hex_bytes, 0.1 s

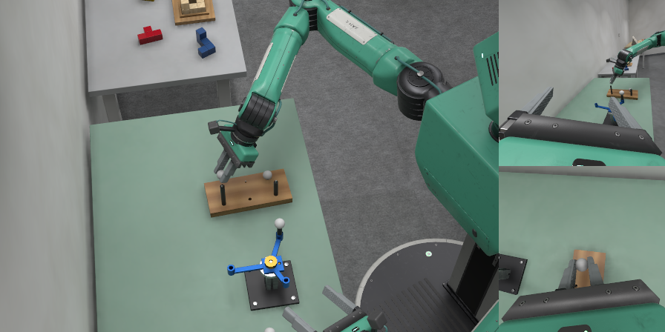R -110 1581 1155, -45 86 -25, -47 1 88, 23. L 81 1350 675, -69 7 72, 68 43 60, 110. Camera 2488, -2 80 60, 100 3 0

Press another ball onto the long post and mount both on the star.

8247BA803800800800FF67FB7FD801800800800000
